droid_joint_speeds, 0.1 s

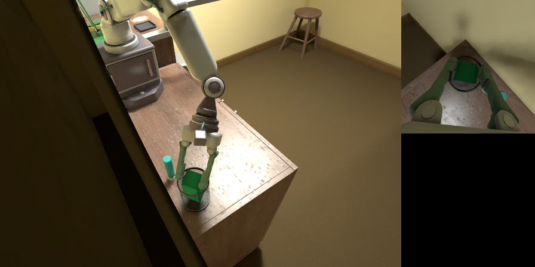R joints -8 65 74 -65 41 114, 581 -47 120, 36 -54 -76, -82 -57 2, 45. Camera 838 -151 572, -60 32 -74, 53 85 -6

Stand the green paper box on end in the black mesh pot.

[0.00, 0.01, -0.01, -0.01, 0.00, 0.01, 0.45]
